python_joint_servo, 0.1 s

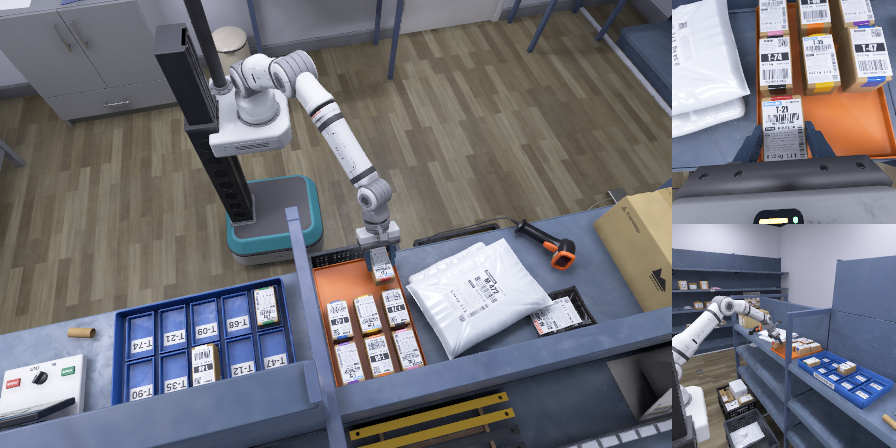R joints 63 49 69 -19 35 36, 375 -711 73, 4 -51 -86, -100 -8 0, 57. Torso joints 547. Base. Camera 193 -1120 1112, 6 47 -88, 99 -16 -1
arm.servo_j([1.099, 0.853, 1.205, -0.339, 0.610, 0.620])
arm.gripper.move(0.057)
torso.move(0.547)
base.move(0.000, 0.000, 0.000)

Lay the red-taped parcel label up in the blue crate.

arm.servo_j([1.112, 0.733, 1.377, -0.356, 0.558, 0.633])
arm.gripper.move(0.054)
